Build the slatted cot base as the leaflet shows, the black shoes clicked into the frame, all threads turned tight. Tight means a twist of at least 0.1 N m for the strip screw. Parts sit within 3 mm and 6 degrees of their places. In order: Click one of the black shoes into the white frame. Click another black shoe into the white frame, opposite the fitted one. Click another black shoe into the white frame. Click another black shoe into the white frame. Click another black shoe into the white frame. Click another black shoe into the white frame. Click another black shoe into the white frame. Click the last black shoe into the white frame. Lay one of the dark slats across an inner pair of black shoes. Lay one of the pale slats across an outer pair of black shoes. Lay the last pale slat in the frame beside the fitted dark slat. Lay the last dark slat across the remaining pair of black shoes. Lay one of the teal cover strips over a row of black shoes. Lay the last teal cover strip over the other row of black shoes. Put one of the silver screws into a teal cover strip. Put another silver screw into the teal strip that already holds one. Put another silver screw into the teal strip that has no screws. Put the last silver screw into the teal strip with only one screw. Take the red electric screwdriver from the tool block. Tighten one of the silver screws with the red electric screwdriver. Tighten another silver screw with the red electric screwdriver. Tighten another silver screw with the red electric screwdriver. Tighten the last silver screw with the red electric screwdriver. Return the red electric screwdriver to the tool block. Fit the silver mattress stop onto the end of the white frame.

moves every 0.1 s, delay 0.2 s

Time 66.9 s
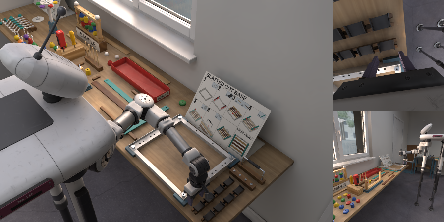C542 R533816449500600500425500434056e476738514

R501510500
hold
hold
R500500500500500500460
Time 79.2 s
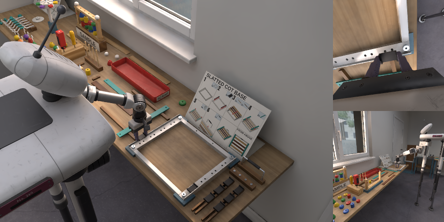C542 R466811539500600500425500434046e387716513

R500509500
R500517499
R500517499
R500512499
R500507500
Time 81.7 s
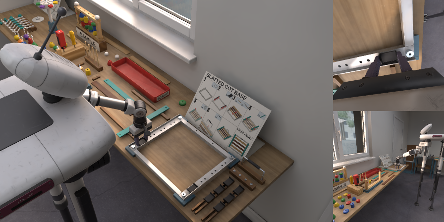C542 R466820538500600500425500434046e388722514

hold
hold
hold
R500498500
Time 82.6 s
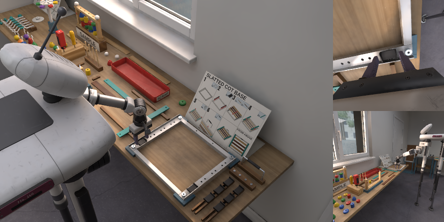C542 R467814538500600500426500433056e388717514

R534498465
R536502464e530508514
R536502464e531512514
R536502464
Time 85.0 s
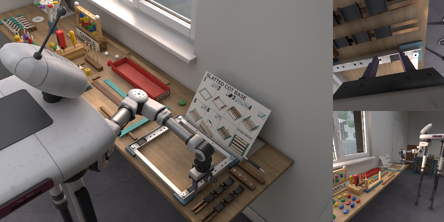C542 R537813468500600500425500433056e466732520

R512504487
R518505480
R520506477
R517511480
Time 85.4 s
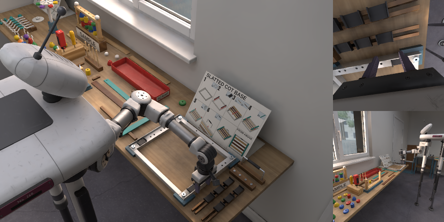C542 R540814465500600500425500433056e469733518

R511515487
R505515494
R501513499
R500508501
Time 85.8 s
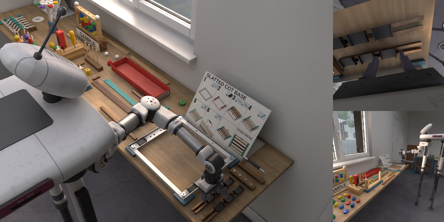C542 R547819457499600500425500433056e479737513

hold
hold
R500499500500500500460
R500500500500500500460
R500500500500500500460
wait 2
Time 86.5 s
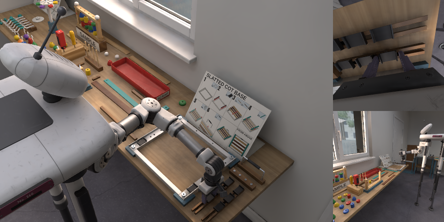C542 R547822457500600500425500433056e480738512

R500500500500500500460
R500500500500500500490
R500500500500500500490
R500500500500500500490
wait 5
R500487500e497499502
R500475502e495491505
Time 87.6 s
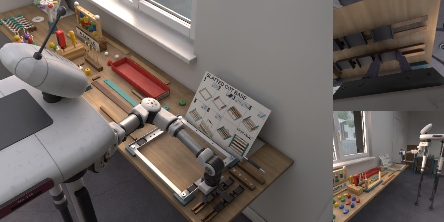C542 R547822457500600500425500433046e480738512

R496473515
R493477530500500500500
R491487541
R491496544
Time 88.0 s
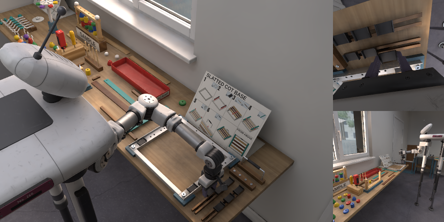C542 R546812462500600500425500433046e477735514

R493501537
R495501525
R497501511
R499500503
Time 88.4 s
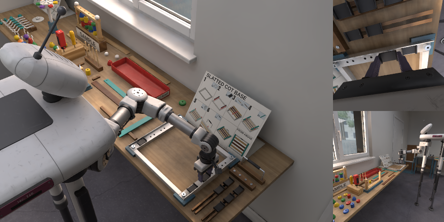C542 R542810479500600500426500433046e466731520

hold
hold
R500510501
R500518501
R500517501
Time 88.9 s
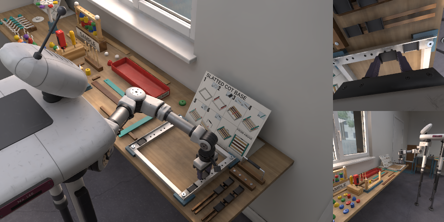C542 R542812480500600500425500433046e464732521

R501511501
R500508500
R500507500
R500506500
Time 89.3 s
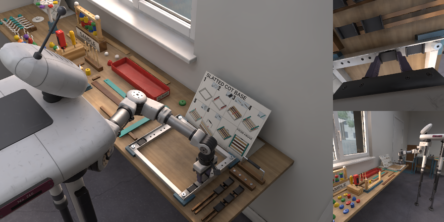C542 R542817481500600500425500433046e464734520

R500506500
R500506500
R500507500
R500509500
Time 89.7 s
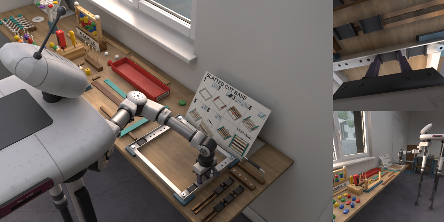C542 R542820480500600500425500433046e465735520

R500511500
hold
hold
hold
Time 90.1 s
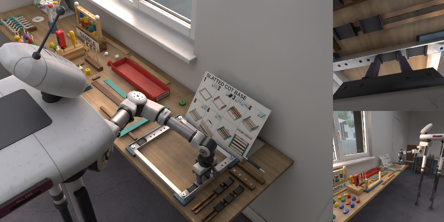C542 R542820480500600500425500433046e465736520

R500506500
R500501500
R500500500
R500499500
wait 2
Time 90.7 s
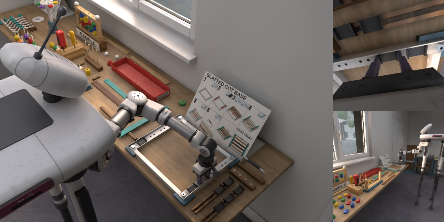C542 R542820480500600500425500433046e465735520

R500498500
hold
hold
R500499500
R500500500500500500510
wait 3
R500499500
R500490499
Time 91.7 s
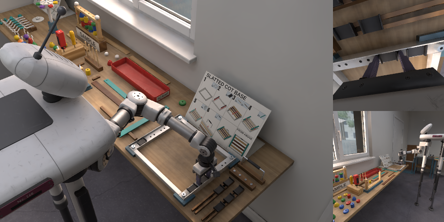C542 R542820480500600500425500433056e465735520

R501480496
R504481481e508495498
R507488465
R509495457
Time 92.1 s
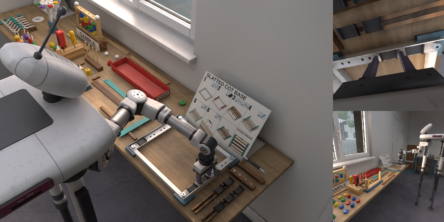C542 R542815480500600500425500433056e465733520

R508500458
R506502467
R504502479
R502501490
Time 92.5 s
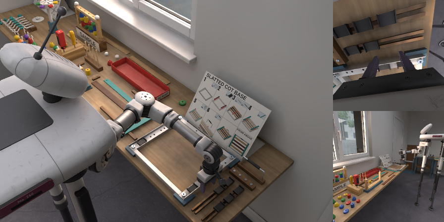C542 R545812463500600500425500433056e475734516

R501500497
hold
hold
R506502493
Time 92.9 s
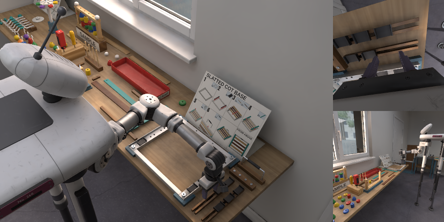C542 R547813458500600500426500433056e479734514

R512504486
R517505480
R520506477
R517511480
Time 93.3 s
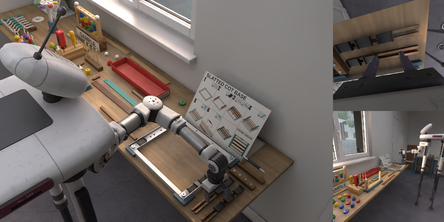C542 R550814454500600500425500433056e482735511

R511515487
R506515494
R502513498
R500508500
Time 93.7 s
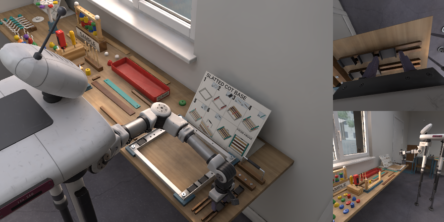C542 R556819446499600500425500433056e491738505

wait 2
R500500501500500500460
R500500501500500500460
R500500500500500500460
hold
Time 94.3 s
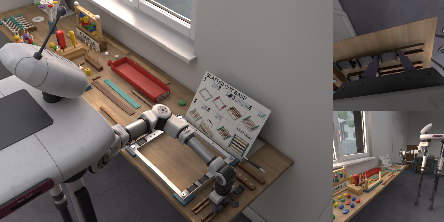C542 R557822446500600500425500433056e491740504

R500500500500500500460
R500500500500500500490
R500500500500500500490
R500500500500500500490
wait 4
R500487500
R498474502e496490506
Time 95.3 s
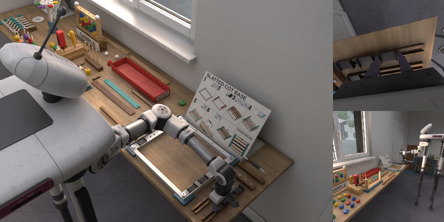C542 R557822446500600500425500433046e491740504

R492469511
R484471521
R476483533
R470495541
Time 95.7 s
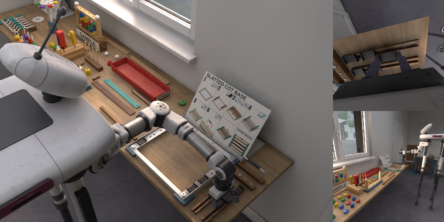C542 R555813448500600500425500433046e489736507

R468501544
R468501545
R468502545
R468502544e451497516
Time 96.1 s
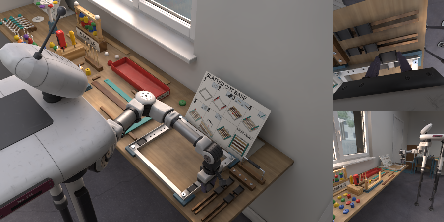C542 R543808464500600500425500433046e472732517

R468501544
R467501544
R467501545
R468501545
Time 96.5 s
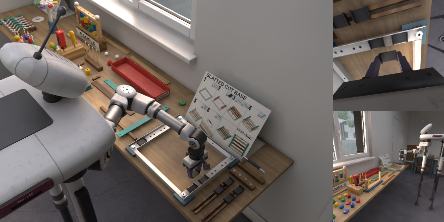C542 R527809486500600500425500433046e446729525

R468501544
R468501544
R468501544e459495497
R468501544e462497495
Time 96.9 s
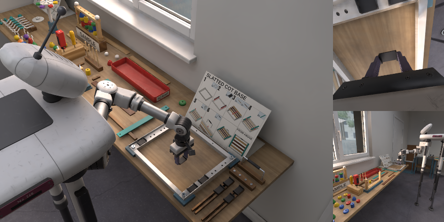C542 R515809503500600500425500433046e431726526

R468501545e467495494
R468501545e469496493
R468501544
R468501544
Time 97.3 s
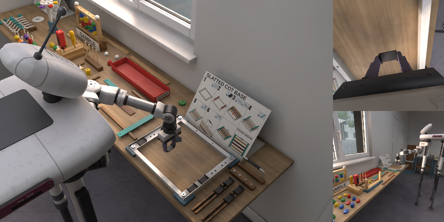C542 R499810525500600499425500433046e411723523

R469501543
R471501539
R478500530
R486500520
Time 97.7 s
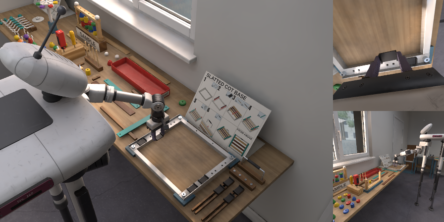C542 R485810543500600499425500433046e401722520

R493500511
R498500503501500500500
R500500500
hold
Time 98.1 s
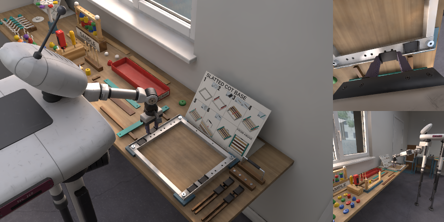C542 R479811551500600499425500433046e400722520

R500501500
R501509499
R501517499
R501516499
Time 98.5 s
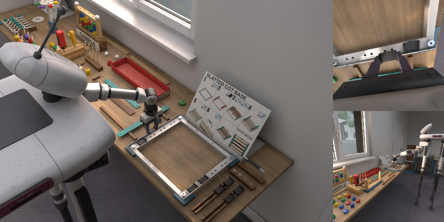C542 R479812551500600500425500433046e400723520

R500511500
R500508500
R500507500
R500506500
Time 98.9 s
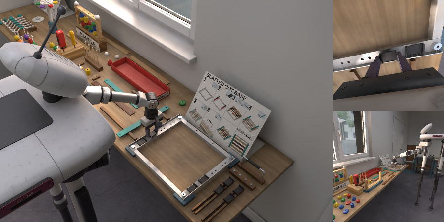C542 R479817551500600500425500433046e401725520

R500506500
R500506500
R500507500
R500509500
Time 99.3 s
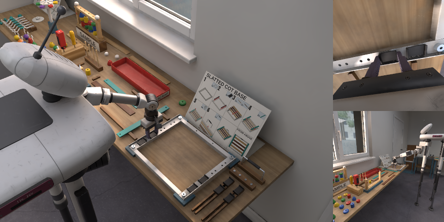C542 R479820550500600500425500433046e401727520

R500511500
R500511500
hold
hold
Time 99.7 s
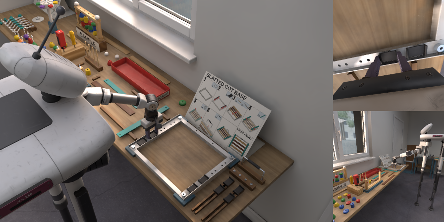C542 R479820550500600500425500433046e402727520

R500506500
R500501500
R500500500
R500499500
hold
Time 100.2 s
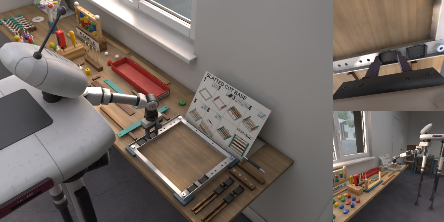C542 R479820550500600500425500433046e401727520

hold
R500500500
R500501500500500500510
hold
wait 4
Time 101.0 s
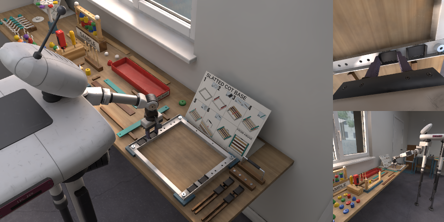C542 R479820550500600500425500433046e401727520

R500498500
R500489500
R502479498e496492499
R511476489
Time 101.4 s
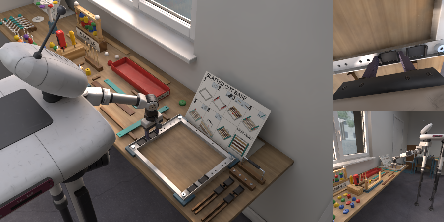C542 R479819550500600500425500433056e401726520

R521480478
R529489470
R533498465
R535502464
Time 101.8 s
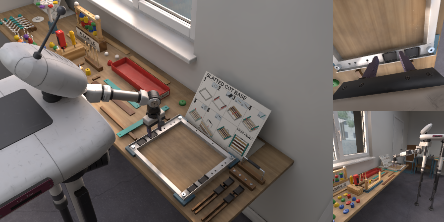C542 R484811546500600500425500433056e402723521

R536503463
R536502463
R535502463
R535502463e534510504
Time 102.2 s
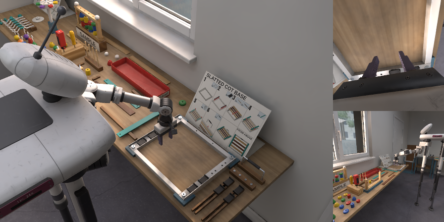C542 R499810530500600500426500433056e414723524

R535502463
R536501464
R536501464
R535502463
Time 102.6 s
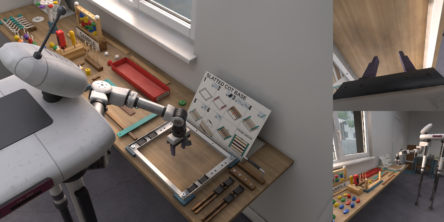C542 R517811512500600500426500433056e434727526

R535502463
R535502463
R535501464
R534501465
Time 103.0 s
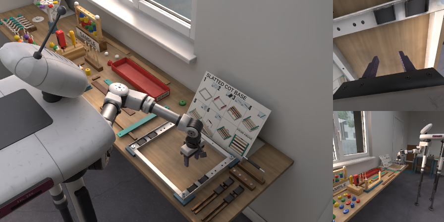C542 R530812498500600500426500433056e448729525

R531501468
R523501476e525507490
R514501485
R507500493
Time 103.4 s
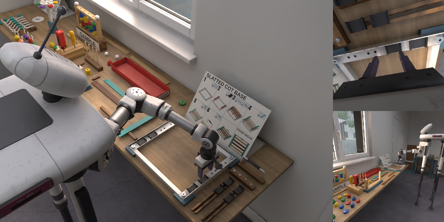C542 R545813483500600500426500433056e466731520

hold
R500500500
hold
hold
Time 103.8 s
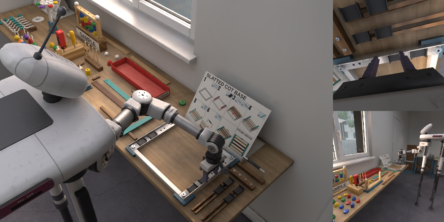C542 R549813479500600500426500433056e471733518

hold
R506502494
R512504486
R517505479
R520507477
R517511481
